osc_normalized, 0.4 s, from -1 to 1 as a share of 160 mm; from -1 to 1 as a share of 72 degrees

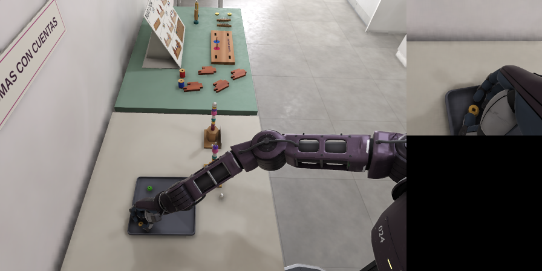R 706 -71 4, 22 43 -88, 86 -51 -3, 11, tips 14 23 91, 15 56 92, 5 37 62, -8 34 55, -18 33 50. Base. Camera 481 272 832, 8 -66 -74, -99 -15 3

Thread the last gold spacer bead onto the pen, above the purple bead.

[0.000, 0.000, 0.000, 0.000, 0.000, 0.000, 0.89, 0.000, 0.012, 0.000, 0.000, -0.038, 0.001, 0.000, 0.000, 0.000, 0.000, 0.000, 0.000, 0.000, 0.000, 0.000, 0.000, 0.000, 0.000]
